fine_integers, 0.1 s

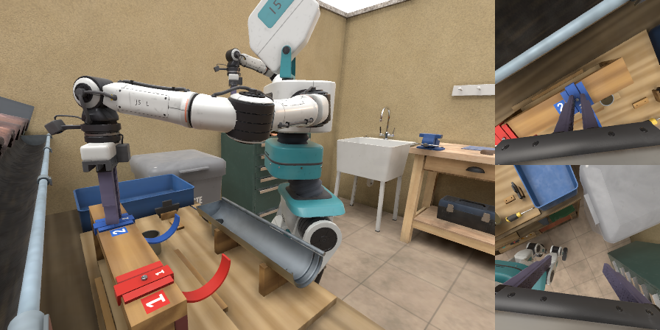R 261 -355 422, 0 0 -100, 0 -100 0, 128. L 549 418 200, -1 0 -100, 20 -98 0, 15. Base. Camera 302 930 438, -9 -97 -24, -100 9 1
26080,-35476,42203,-31413,7,-5,12800,54936,41773,19950,-31228,-3183,78,1515,0,0,0

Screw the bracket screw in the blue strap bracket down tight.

26080,-35474,42189,-31413,9,-7,12800,54937,41776,19950,-29496,-10777,86,1516,0,-1,-1
